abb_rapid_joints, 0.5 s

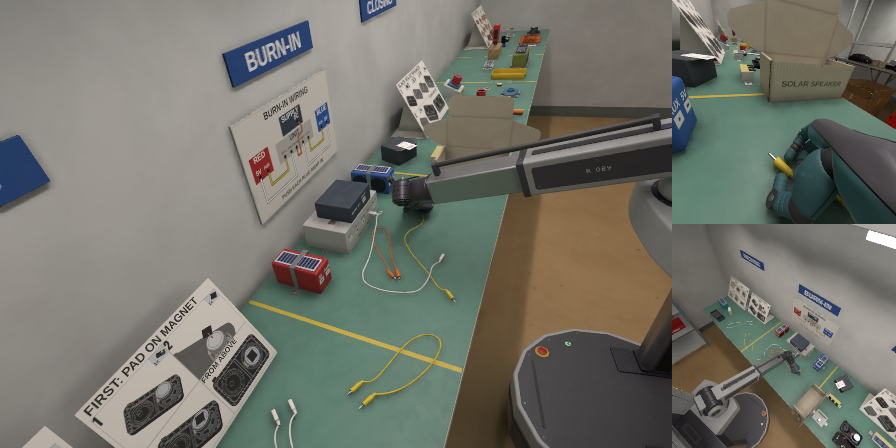R joints 15 70 225 -47 -78 150, 675 -328 -3, 32 -38 -87, -78 -63 0, 5, tips 18 30 104, 18 65 105, 6 36 87, -9 31 78, -19 32 70. Torso joints 702. Base. Camera 553 820 785, 29 -76 -58, -96 -25 -15
MoveAbsJ [14.9,70.3,225.4,-47.2,-78.2,149.8], vmax, fine, tool0;
g_MoveTo 5.3;
Set_thumb [17.8,30.3,103.8];
Set_index [18.0,65.1,104.8];
Set_middle [6.4,36.0,86.9];
Set_ring [-8.7,31.5,78.5];
Set_little [-18.5,32.2,70.3];
Set_torso [701.8];
Set_base [0.0,0.0,0.0];

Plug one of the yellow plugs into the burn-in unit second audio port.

MoveAbsJ [15.0,70.1,226.1,-47.1,-78.0,149.9], vmax, fine, tool0;
g_MoveTo 0.0;
Set_thumb [17.2,36.0,103.6];
Set_index [18.8,56.4,102.9];
Set_middle [6.4,36.0,87.1];
Set_ring [-8.6,31.5,77.8];
Set_little [-18.2,32.1,70.2];
Set_base [-0.1,-0.1,0.0];
